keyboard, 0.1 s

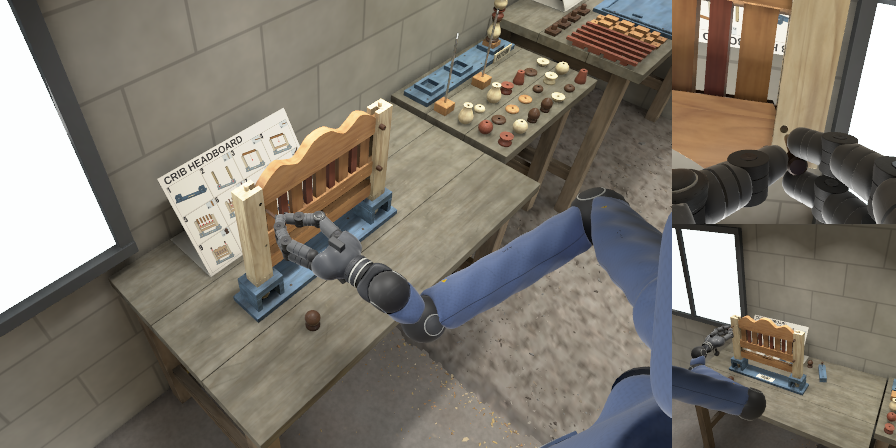R -93 835 766, -75 0 66, -66 9 -75, 0, tips 0 -8 177, 15 12 178, -15 10 178. Base. Camera 1889, 1 74 68, 100 -1 0

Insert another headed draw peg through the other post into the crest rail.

> w1 i1 l1
